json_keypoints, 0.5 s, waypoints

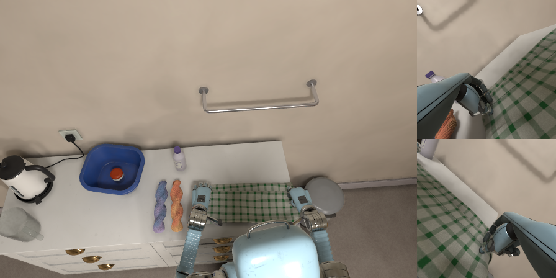R 431 -236 841, 3 0 -100, 100 8 3, 0, tips 17 74 126, 17 105 127, 7 68 81, -9 63 71, -21 61 63. L 469 156 842, 3 -1 -100, -99 16 -3, 14, tips 16 -74 126, 25 -104 127, 7 -104 127, -11 -105 122, -28 -108 106. Camera -44 156 2232, 52 -2 -86, -7 -100 -2
{"right": {"points": [427.9, -235.7, 960.7, 421.0, -236.8, 840.5, 441.0, -235.2, 841.0], "thumb": [17.2, 73.7, 126.1], "index": [16.7, 105.3, 127.3], "middle": [6.6, 68.3, 81.1], "ring": [-9.4, 62.6, 71.2], "little": [-20.7, 60.5, 62.6]}, "left": {"points": [465.5, 157.9, 961.6, 452.0, 159.2, 841.2, 485.3, 153.7, 842.1], "thumb": [16.1, -73.8, 126.0], "index": [24.5, -103.9, 127.1], "middle": [6.7, -104.3, 127.2], "ring": [-11.2, -105.3, 122.5], "little": [-27.9, -107.6, 106.2]}}

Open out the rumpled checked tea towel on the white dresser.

{"right": {"points": [432.2, -234.8, 957.2, 423.7, -236.1, 836.9, 446.9, -234.2, 837.5], "thumb": [16.0, 69.1, 126.2], "index": [15.8, 109.8, 127.3], "middle": [6.7, 68.9, 81.7], "ring": [-9.5, 62.6, 71.4], "little": [-19.9, 60.2, 63.3]}, "left": {"points": [470.2, 156.6, 957.9, 450.5, 159.7, 837.5, 494.1, 152.4, 838.3], "thumb": [16.5, -69.3, 126.2], "index": [24.5, -110.9, 127.0], "middle": [6.7, -111.3, 127.0], "ring": [-11.3, -111.4, 122.5], "little": [-28.0, -113.8, 106.3]}}
